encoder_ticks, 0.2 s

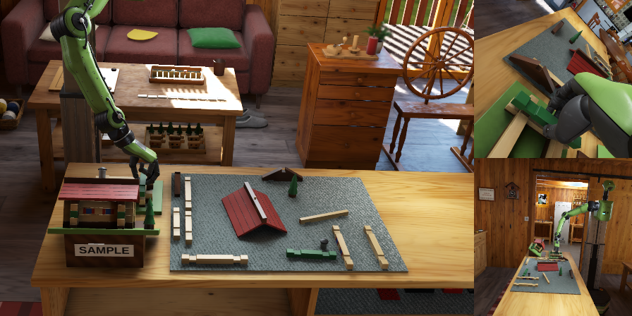R joints -51 56 72 12 51, 150 -556 70, -4 -12 -99, 100 1 -4, 13, tips 15 32 124, 24 61 125, 6 61 125, -10 42 56. Torso joints 910. Base. Camera 225 -2123 1036, 12 87 -49, 99 -9 8
1463,2689,2868,2179,2633,13,15,32,124,24,61,125,6,61,125,-10,42,56,910,0,0,2048

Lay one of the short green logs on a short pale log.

1467,2684,2867,2175,2632,0,16,45,121,23,55,123,6,55,123,-10,42,57,910,0,0,2048
